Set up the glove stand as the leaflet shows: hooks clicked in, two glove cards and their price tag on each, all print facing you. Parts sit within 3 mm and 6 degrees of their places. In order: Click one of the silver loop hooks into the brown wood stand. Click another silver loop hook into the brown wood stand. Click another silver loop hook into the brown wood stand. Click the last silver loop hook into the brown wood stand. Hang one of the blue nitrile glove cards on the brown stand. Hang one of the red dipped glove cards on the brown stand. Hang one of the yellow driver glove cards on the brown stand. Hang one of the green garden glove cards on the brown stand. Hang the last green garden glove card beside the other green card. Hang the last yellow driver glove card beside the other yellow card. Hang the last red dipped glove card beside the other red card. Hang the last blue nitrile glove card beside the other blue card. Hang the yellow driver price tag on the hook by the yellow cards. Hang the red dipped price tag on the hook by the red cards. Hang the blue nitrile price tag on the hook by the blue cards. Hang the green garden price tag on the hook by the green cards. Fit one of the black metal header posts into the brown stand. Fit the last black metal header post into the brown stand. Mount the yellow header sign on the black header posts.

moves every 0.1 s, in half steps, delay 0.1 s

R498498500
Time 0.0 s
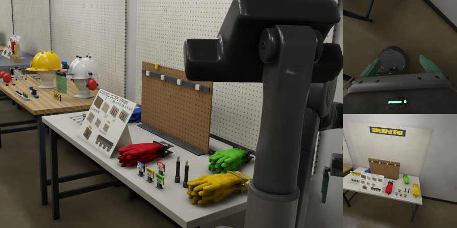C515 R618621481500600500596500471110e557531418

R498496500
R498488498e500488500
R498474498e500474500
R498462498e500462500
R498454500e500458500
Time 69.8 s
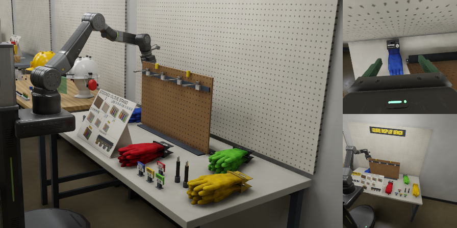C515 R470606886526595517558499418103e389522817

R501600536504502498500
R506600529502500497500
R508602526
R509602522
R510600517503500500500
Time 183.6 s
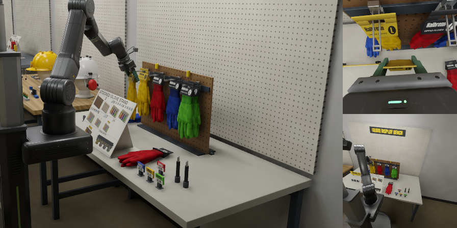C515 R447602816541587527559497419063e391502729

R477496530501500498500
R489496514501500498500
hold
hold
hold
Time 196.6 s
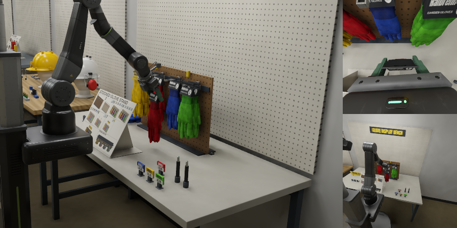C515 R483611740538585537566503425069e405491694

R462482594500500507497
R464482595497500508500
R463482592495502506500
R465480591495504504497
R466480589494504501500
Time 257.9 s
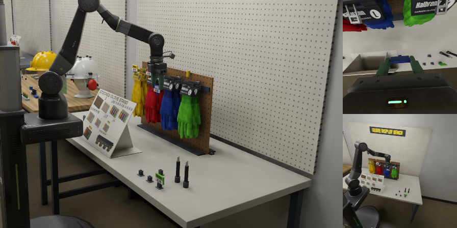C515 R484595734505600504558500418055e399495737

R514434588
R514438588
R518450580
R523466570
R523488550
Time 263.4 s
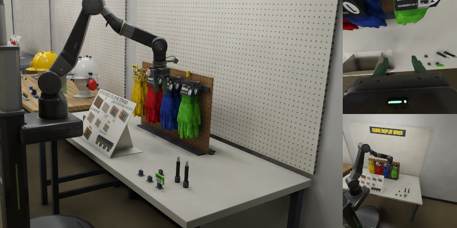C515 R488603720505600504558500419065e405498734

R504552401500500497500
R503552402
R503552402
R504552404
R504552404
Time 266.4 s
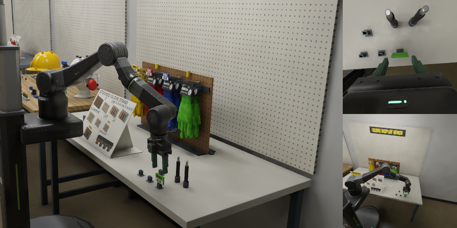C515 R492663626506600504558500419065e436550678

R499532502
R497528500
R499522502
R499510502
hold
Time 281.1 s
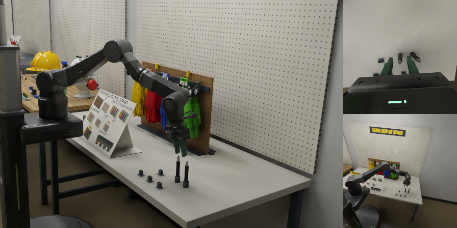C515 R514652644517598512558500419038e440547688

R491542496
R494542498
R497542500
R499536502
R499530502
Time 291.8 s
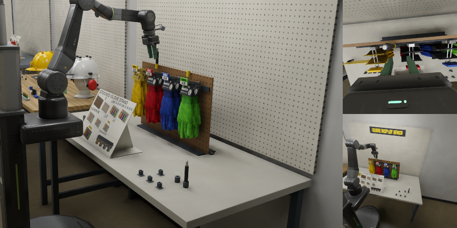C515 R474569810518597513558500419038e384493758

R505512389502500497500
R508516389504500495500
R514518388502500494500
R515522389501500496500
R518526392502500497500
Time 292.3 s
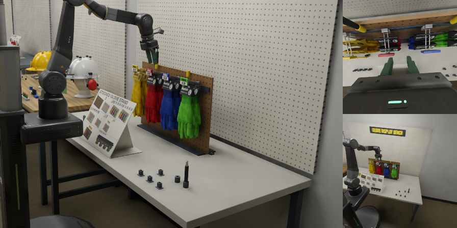C515 R476573780522596516558501419038e378489745

R522530394504500495500
R523534395502502494500
R524536398501502496500
R527540400501500496500
R530542400502500494500
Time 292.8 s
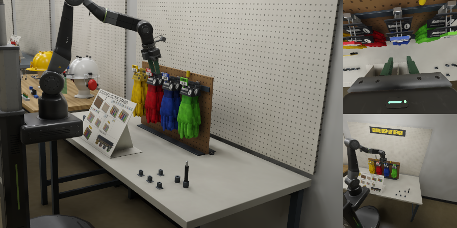C515 R481582752526595519558501419038e381489738

R531546401504500495500
R533546405504500495500
R535548406501500496500
R535548406501502496500
R533548405502502494500
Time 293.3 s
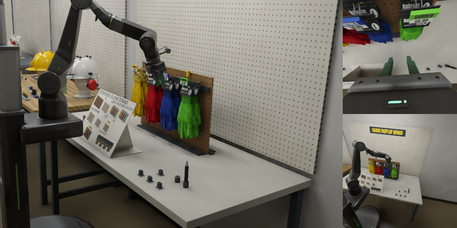C515 R490594725529593522559501419038e394493731

R533546405502500494500
R535546406504500495500
R534548408504500495500
R532548407
R532546407501500496500
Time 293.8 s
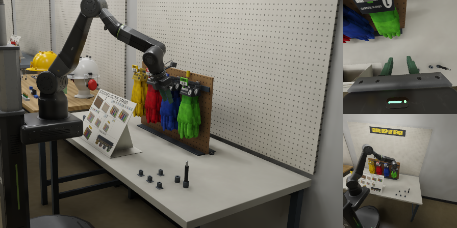C515 R499608699533591525558501419038e409502718

R535546406502502494500
R535546406502502494500
R534548408504500495500
R534548408504500495500
R533546405502500494500
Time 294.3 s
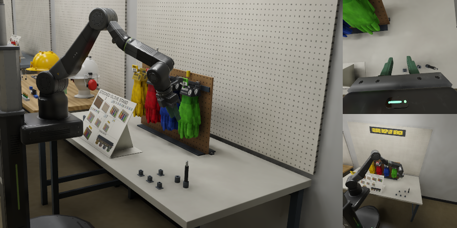C515 R508621674537589527558501419038e422516702

R533546405502500494500
R534548408502500494500
R534550408504502495500
R535550409504502495500
R530552415502500494500
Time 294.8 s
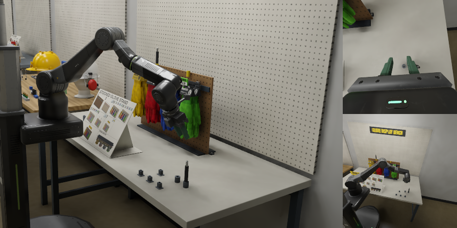C515 R518634648540587530558501419038e432536685

R525554429501500496500
R518550449
R510544473500502497500
R502530491
R498514499
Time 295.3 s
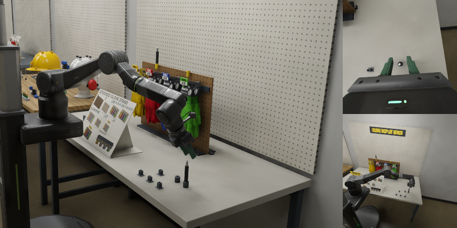C515 R524648632543585531558500419038e437559673

hold
hold
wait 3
R499496504
R498496506
hold
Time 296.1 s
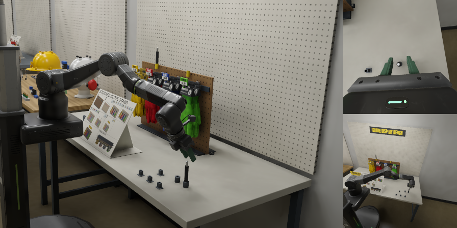C515 R524650632543585530558500418038e437560673

hold
hold
R490514500
R486530499
R486540499
R490542500
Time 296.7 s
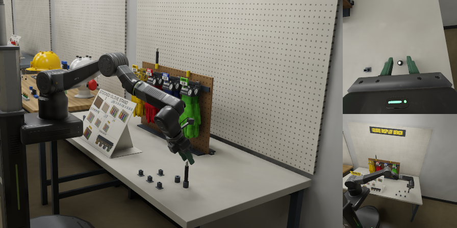C515 R522654632543585530558500418038e437560673

R494544501
R496542502
R497536500
R497528500
R499516502
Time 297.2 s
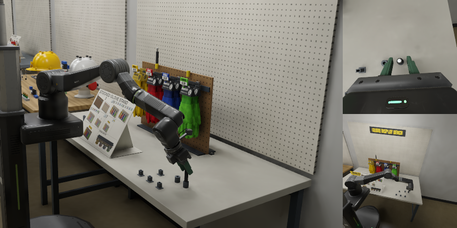C515 R521666632543585530558500418038e438567671

R499502502
hold
R497498500500500500462
hold
hold
hold
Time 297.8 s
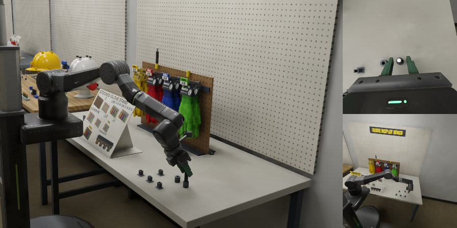C515 R521667632543585530558500418025e439568671

hold
hold
R499494502
R499476502
R498454503
R495428514
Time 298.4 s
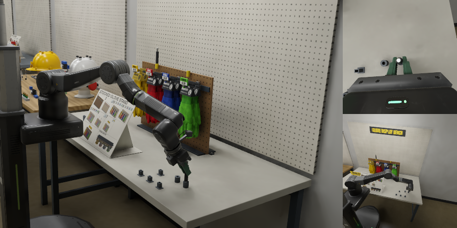C515 R521665632543585530558500418014e438567671

R492414531
R486408552
R483414567
R479418574
R479422579
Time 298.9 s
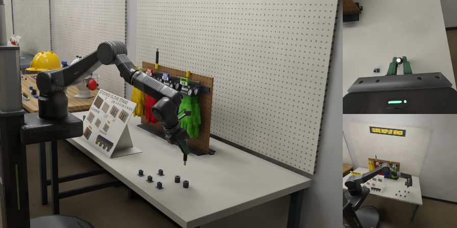C515 R519644642544585530557499418014e434546679

R476424582
R477426585
R478426583
R478426583
R476426582
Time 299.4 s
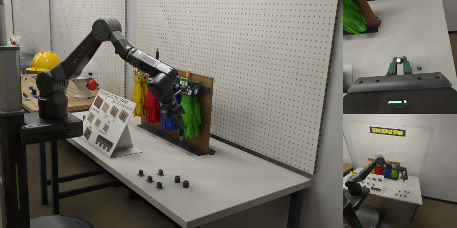C515 R514624663544585530557499418014e426523694

R476428582
R478428583
R478426583
R478426583
R480428584
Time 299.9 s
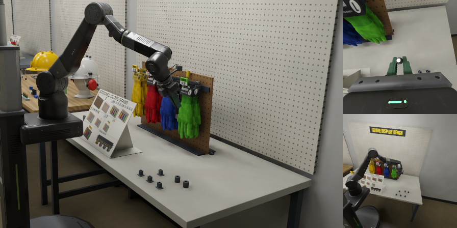C515 R509605685543585530557500418014e414507709

R482428584
R484428585
R486428586
R489430589
R492432588
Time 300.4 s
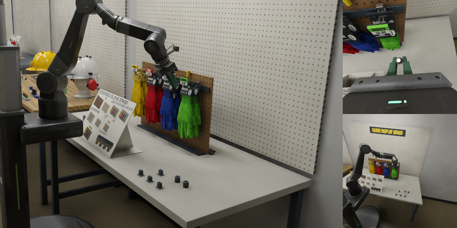C515 R505586708543585530558500418014e401497722

R496432589
R500434590
R506436592
R514440595
R522446594
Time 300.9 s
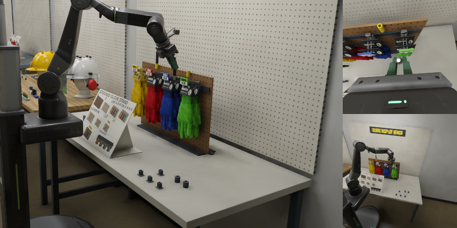C515 R506569732543585530558500418014e393492731

R534458595
R545470591
R550486580
R549500564
R541506543
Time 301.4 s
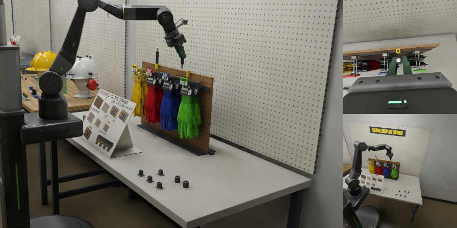C515 R517559756543585530558500418014e399496740

R528506526
R512502511
hold
hold
hold
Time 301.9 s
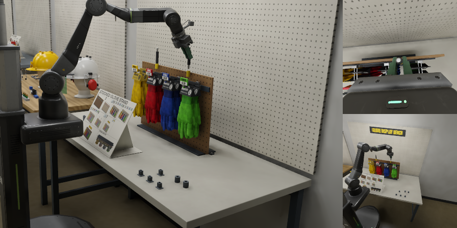C515 R524561762543585530558500418014e406499743

R497498500
hold
R496498499
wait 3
R497500500
R497504500501500498500
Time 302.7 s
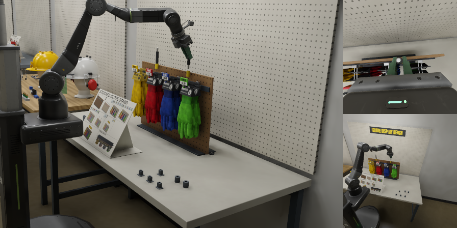C515 R524561762543585530558500418014e406499743

R496508499
R496510499
R497510500
R497508500
R497508500
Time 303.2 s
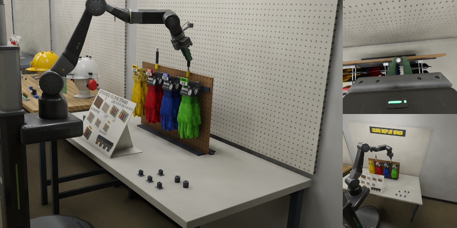C515 R524563762544585531558500418014e406499742

R496510499
R496510499
R497508500
R497508500
R497510500
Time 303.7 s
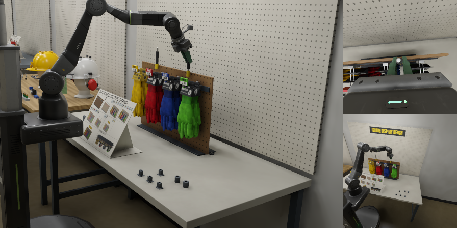C515 R524566762544584531558500418014e406499742

R497510500
R497508500
R497506500
hold
hold
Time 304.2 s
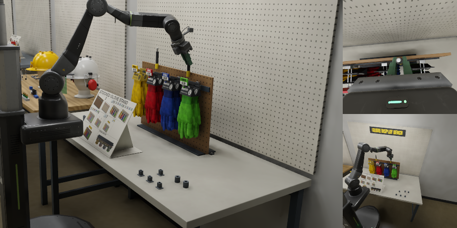C515 R524569762544584531558500418014e407500743

R497500500502498501523
hold
R496500499500500500500
hold
hold
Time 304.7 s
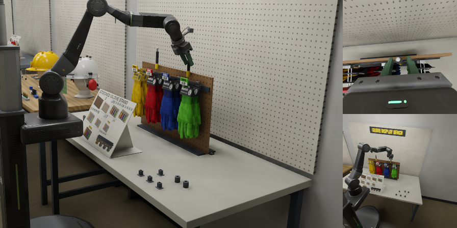C515 R524569762543584532558501419037e407500742

R497498500
R488498493
R472494481
R446492485496496499492
R418496506489490502500
R402504532483484502500
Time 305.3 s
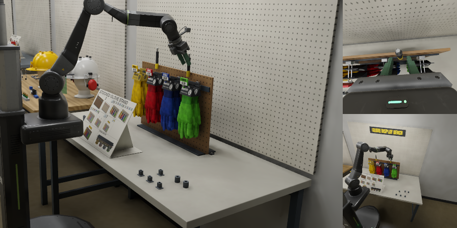C515 R518569760543585531559500419037e402497741

R397508545480482503500
R396510550478480503500
R396510552478478503500
R398510554478478503500
R399512555478480503500
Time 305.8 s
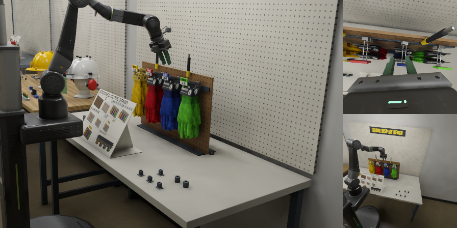C515 R492571771536591522572488432029e383490744

R399512555478480503500
R401510553478478503500
R401512553478478503500
R402514554478480503500
R404518558479480504500
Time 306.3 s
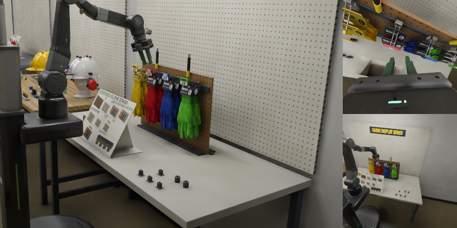C515 R466574787531595509584477451029e370487744

R409524562479478504500
R415530564478478503500
R420534568478478503500
R424540568476476505500
R427544571476476505500
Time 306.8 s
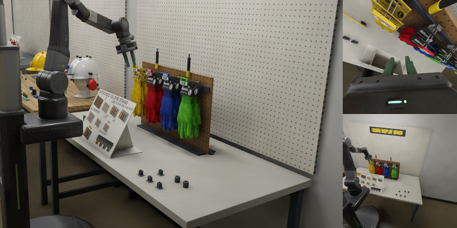C515 R443581804528596494592472474029e366487750

R433550573478478503500
R439554572479478502500
R445558574478478503500
R452562574478478503500
R457564575479480502500
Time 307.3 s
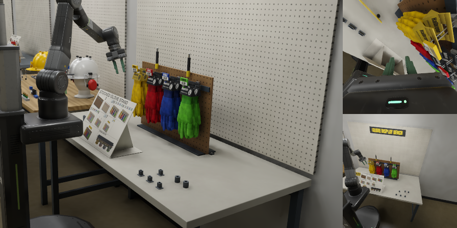C515 R426595824528594479596471500029e367492770

R457564575480480503500
R458564576479480504500
R459564575479478504500
R459564575479478502500
R459562575479478502500
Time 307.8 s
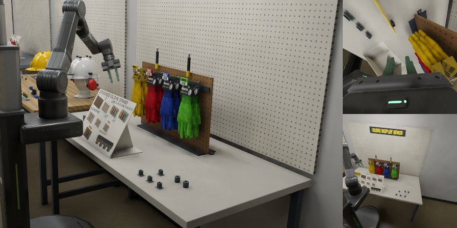C515 R415612845530589466594477524029e367507796

R459564575479480502500
R459564575480480503500
R461566573480480503500
R462566571480480503500
R465566564482482501500
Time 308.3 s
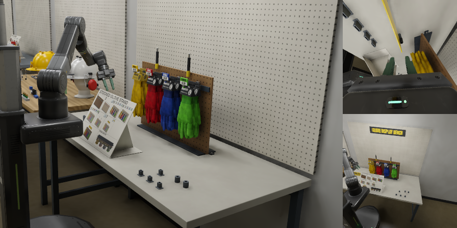C515 R405630866536582455588486545029e362530820

R472564551486484502500
R482556534492490501500
R491544516496494502500
R496528505
R498512499500500500500
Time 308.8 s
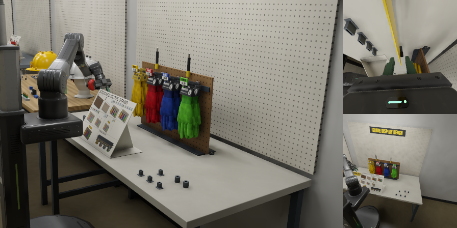C515 R399646879540576450582494557029e357552832

hold
hold
hold
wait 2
R502496494
hold
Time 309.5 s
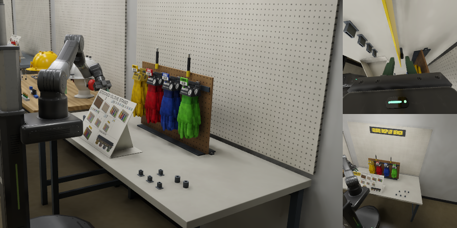C515 R399648879540576449582494557029e357553833

hold
hold
R498516496500498500500
R495534494501496498500
R495544494
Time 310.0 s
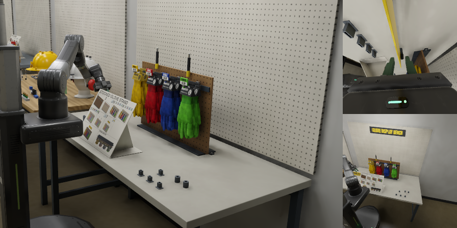C515 R399650878541576450582494557029e357553833

R498542496
R501538498
R501530498
R500516497
hold
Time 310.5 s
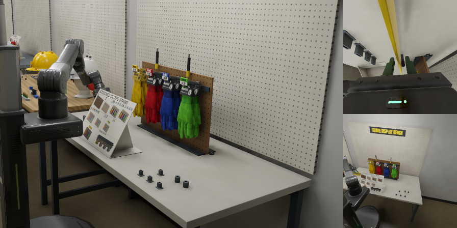C515 R398660878542576450581494558029e357560835

R500498497
R500498497500500500470
hold
hold
hold
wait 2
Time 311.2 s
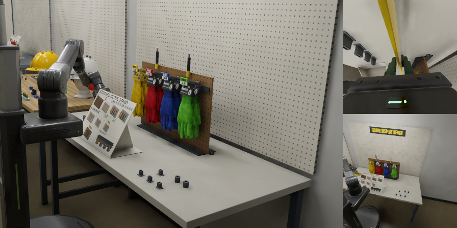C515 R398660878542576450581494558008e357560835

R500494497
R500478497
R499456494
R505430484
R513412470
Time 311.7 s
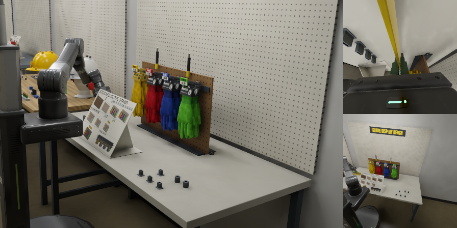C515 R398656878542576450581494558003e357557834

R525406454
R534412441499500502500
R542418434
R545422429
R544426428
